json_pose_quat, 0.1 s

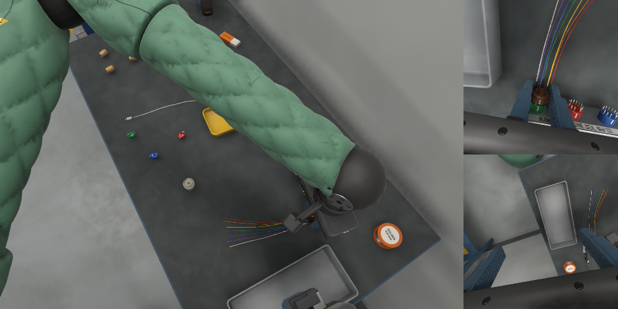R 539 63 262, 0 0 -100, 0 100 0, 110. L 691 225 28, -2 0 -100, 10 100 0, 24. Camera 485 158 622, 17 40 -90, 91 -41 -1
{"right": {"position": [0.539, 0.063, 0.262], "rotation": [0.001, 0.000, -1.000, 0.001], "gripper": 0.110}, "left": {"position": [0.691, 0.225, 0.028], "rotation": [0.010, -0.049, -0.999, -0.002], "gripper": 0.024}}

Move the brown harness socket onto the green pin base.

{"right": {"position": [0.540, 0.063, 0.261]}, "left": {"position": [0.700, 0.225, 0.029], "rotation": [0.003, -0.049, -0.999, -0.003], "gripper": 0.000}}
